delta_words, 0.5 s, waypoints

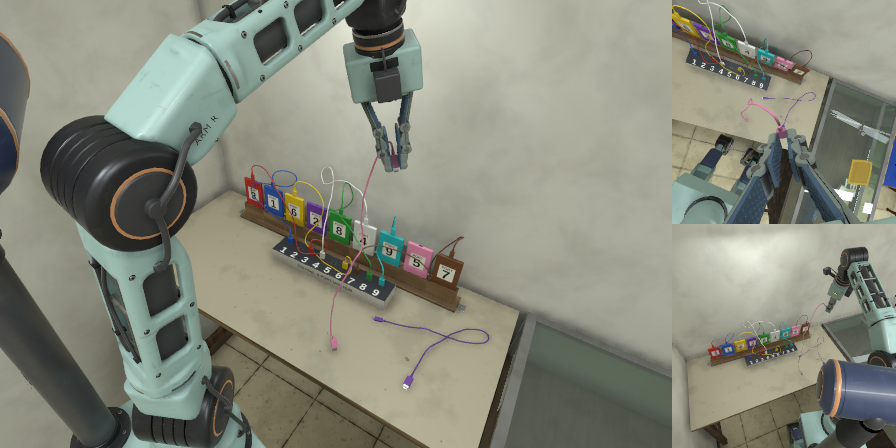R 104 305 561, 24 96 15, 97 -25 2, 11. Base. Camera 865, 2 62 78, 100 -3 0

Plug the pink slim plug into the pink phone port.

R right 70 down 154 away 106 tipaway 11 cw 17 tipleft 9 close 11 B500500500
